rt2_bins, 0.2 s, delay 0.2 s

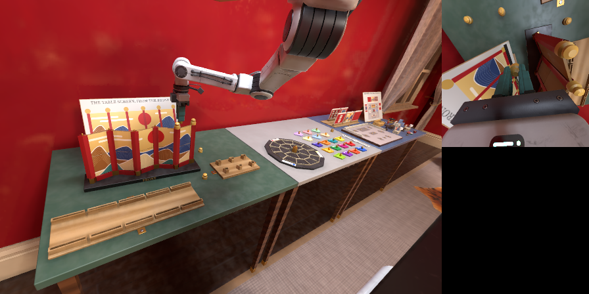R 828 110 214, 1 0 -100, -100 8 -1, 18. Base. Camera -22 456 570, 72 -51 -47, -52 -85 13

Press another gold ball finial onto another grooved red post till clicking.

0 112 158 144 128 128 128 255 128 128 128
